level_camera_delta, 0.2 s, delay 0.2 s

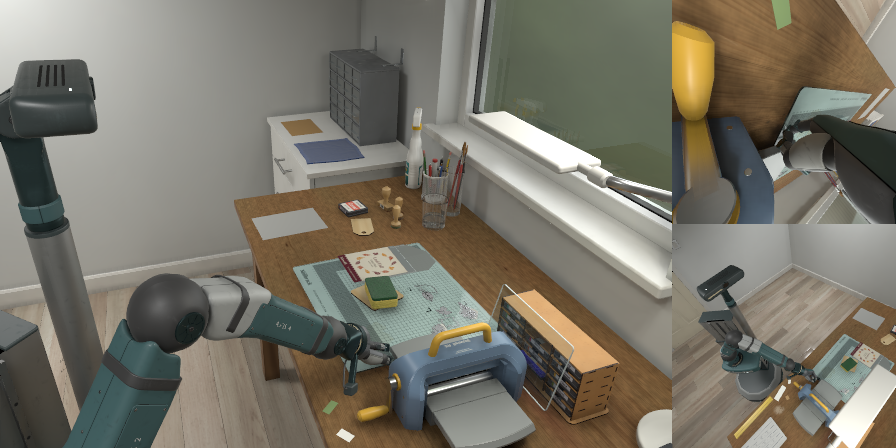R 128 790 899, 93 31 19, -34 56 75, 0, tips 33 78 95, 29 110 122, 5 40 64. Camera 851, 0 47 88, 100 1 0

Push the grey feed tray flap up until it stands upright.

R518472504496505509500t500500500i500500500m500499500
